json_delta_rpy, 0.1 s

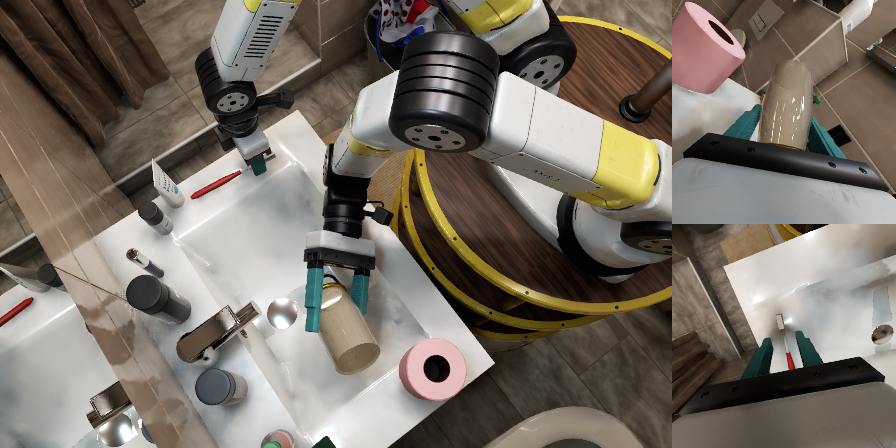R 477 -346 33, 0 0 -100, 9 100 0, 40. L 538 3 100, 64 76 -11, 65 -46 61, 74. Camera 601 91 974, -18 -25 -95, -81 58 0

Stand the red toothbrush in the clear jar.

{"left": {"grip": 0.64}}
